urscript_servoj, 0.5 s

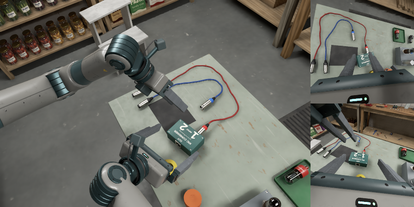R joints 64 14 -82 121 -165 90 78, 607 101 133, 75 32 -58, 34 -94 -6, 128. L joints 51 34 -34 110 -125 99 62, 678 205 148, 42 -24 -88, 17 -93 33, 50. Torso joints 703. Camera 474 -191 770, 19 56 -81, 88 -46 -12
servoj([1.1198, 0.2404, -1.4383, 2.1132, -2.8836, 1.5710, 1.3584]) # right
rq_move(0) # right
servoj([0.8865, 0.6014, -0.6007, 1.9262, -2.1894, 1.7281, 1.0739]) # left
rq_move(156) # left
set_torso([0.703])

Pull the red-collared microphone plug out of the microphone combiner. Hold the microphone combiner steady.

servoj([1.2248, 0.1178, -1.6561, 1.9128, -2.8652, 1.5308, 1.5511]) # right
servoj([0.9175, 0.4363, -0.7192, 1.6843, -2.2961, 1.7075, 1.0948]) # left
set_torso([0.702])
